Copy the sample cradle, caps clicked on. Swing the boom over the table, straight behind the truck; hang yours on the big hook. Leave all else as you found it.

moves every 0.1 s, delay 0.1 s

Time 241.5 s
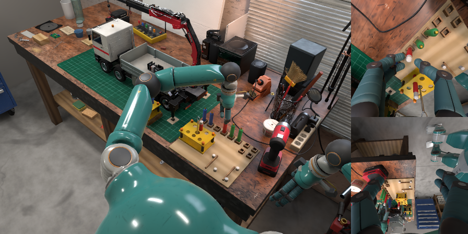C543 R584684370475594523434500425110t500436646i512563647m488563647e630641289 L550700462505600504500504400020t500519646i512482647m488482646e474652452

L503488506497500504500
L504493512497500504500
L504499514
L503502511
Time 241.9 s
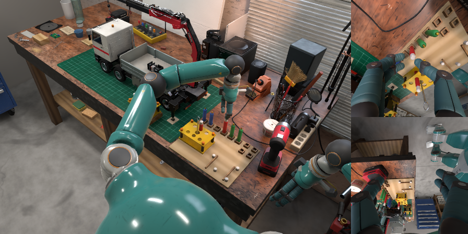C543 R584684370475594523434500425110t500436646i512563647m488563647e630641289 L552697466500600500500500400020t500519646i512482647m488482646e480650450

L501505506
L501507502
L500508501
L500507500
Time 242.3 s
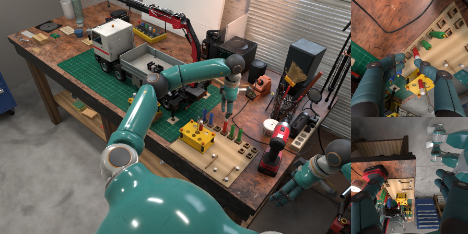C543 R584684370475594523434501425110t500436646i512563647m488563647e630641289 L552698468501600500500500400019t500518645i512482647m488482646e481651450

L500509501
L500511501t500503501
L499512501
L499512501t500505502
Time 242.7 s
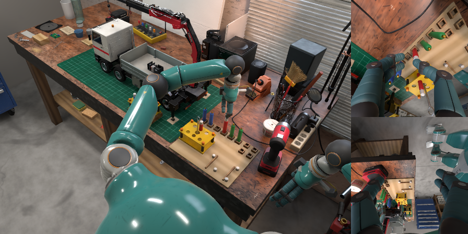C543 R584684370475594523434501425110t500436646i512563647m488563647e630641289 L552699468501600500500500400016t500515643i512482647m488482646e480652450

Lt500507503
Lt500509504
Lt500510504
Lt500510504
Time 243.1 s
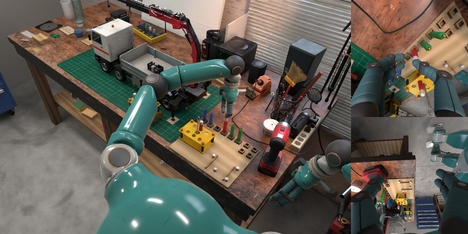C543 R584684370475594523434501425110t500436646i512563647m488563647e630641289 L552699468501600499500499400016t500515643i512482647m488482646e480652450

Lt500511505
Lt500511505
L500506502
L500499502t500510504
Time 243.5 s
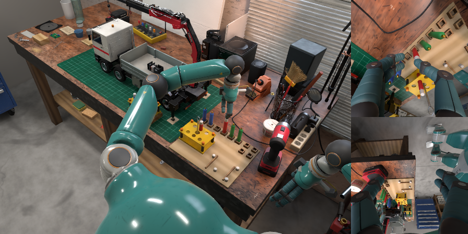C543 R584684370475594523434501425110t500436646i512563647m488563647e630642289 L552699468501600499500499400021t500520646i512482647m488482646e481652450

L500494501
L499492500t500504501
L499493497t500496499
L500497493t500493498
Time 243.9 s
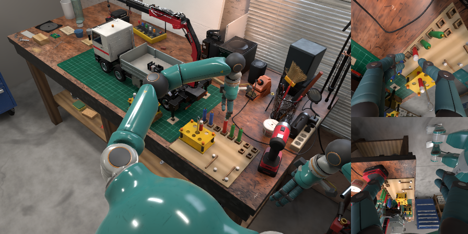C543 R584684370475594523434501425110t500436646i512563647m488563647e630642289 L552696468500600500500500400028t500527648i512482647m488482646e481650450

L500499490t500493498
L500500488
L500500490t500498499
L500501493
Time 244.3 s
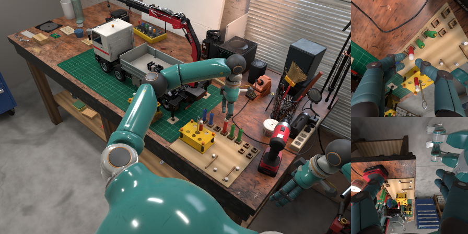C543 R584684370475594523434501425110t500436646i512563647m488563647e630641289 L552696463501600500500500400021t500520646i512482647m488482646e480650450

hold
L500500499
hold
hold
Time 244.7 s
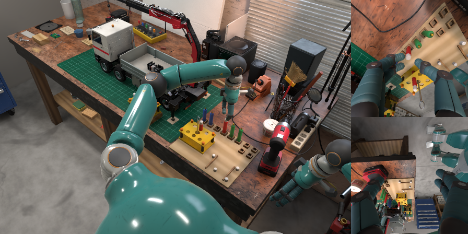C543 R584684370475594523434500425110t500436646i512563647m488563647e630641289 L552696462501600500500500400020t500519646i512482647m488482646e480650450

hold
hold
hold
hold
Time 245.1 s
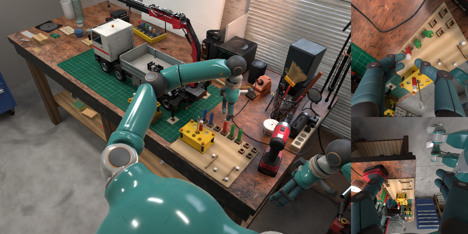C543 R584684370475594523434500425110t500436646i512563647m488563647e630641289 L552696462501600500500500400020t500519646i512482647m488482646e480650450

hold
L500508500
L500516500
L500522500
L500521500
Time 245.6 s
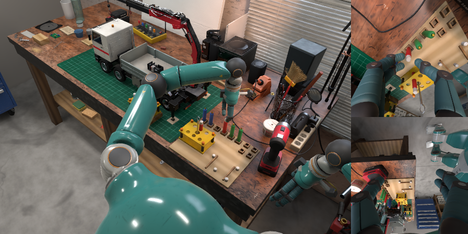C543 R584684370475594523434500425110t500436646i512563647m488563647e630641289 L552700462500600500500500400020t500519646i512482647m488482646e479653451

L500517500
L500511500t500495500i500504500m500504500
L500506500i500505500m500505500
L500502500t500495500
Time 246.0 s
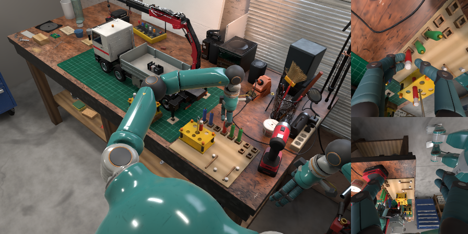C543 R584684370475594523434500425110t500436646i512563647m488563647e630641289 L552707462500600500500500400017t500517646i512484647m488483647e479655451

Lt500495500i500505500m500505500
Lt500495500i500505500m500505500
Lt500497500i500505500m500502500
Lt500500499i500502500m500500499
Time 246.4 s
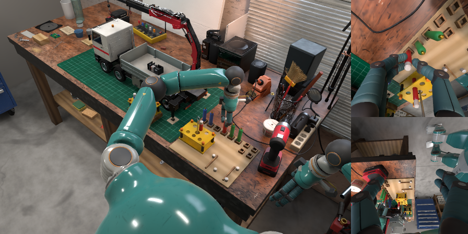C543 R584684370475594523434500425110t500436646i512563647m488563647e630641289 L552707462500600500500500400008t500513646i512489647m488487647e479655451

Lt500495498i500502499m500504499
L500499500
L500491500m500504499
L500481500
